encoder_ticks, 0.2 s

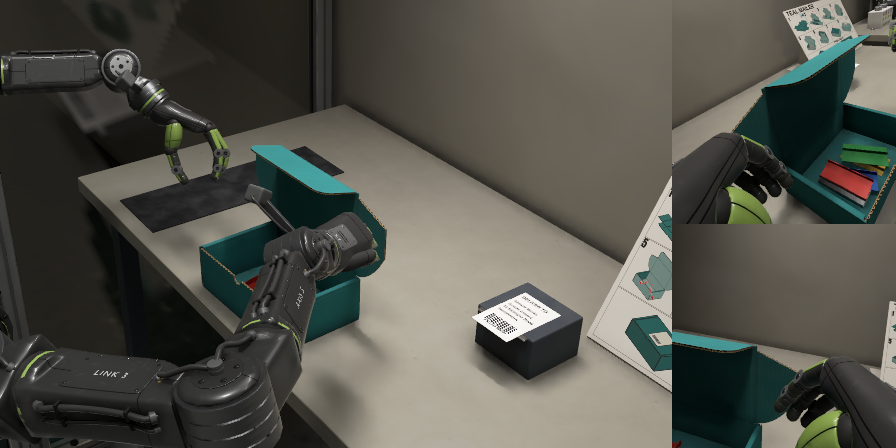R joints 118 63 -114 111 71 -27 75, 555 -175 201, 26 60 -76, 96 -4 29, 36, tips 15 21 124, 21 72 125, 4 72 125, -12 73 122, -28 75 109. L joints 115 52 -114 81 140 -48 -12, 561 197 170, -15 -44 -89, -85 52 -12, 37, tips 15 -21 124, 21 -73 125, 4 -73 125, -12 -73 121, -27 -75 109. Torso joints 294. Base. Camera -189 -1136 960, 53 68 -50, 79 -62 1
3392,2763,754,3309,2860,1744,2897,36,15,21,124,21,72,125,4,72,125,-12,73,122,-28,75,109,3351,2636,745,2969,3643,1499,1907,37,15,-21,124,21,-73,125,4,-73,125,-12,-73,121,-27,-75,109,294,0,0,2048

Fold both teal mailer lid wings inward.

3350,2768,801,3204,3188,1720,2608,36,15,22,124,21,72,125,4,73,125,-12,74,122,-28,75,109,3365,2648,730,2952,3653,1502,2006,37,15,-21,124,20,-73,125,4,-73,125,-12,-73,121,-28,-74,109,293,0,0,2048
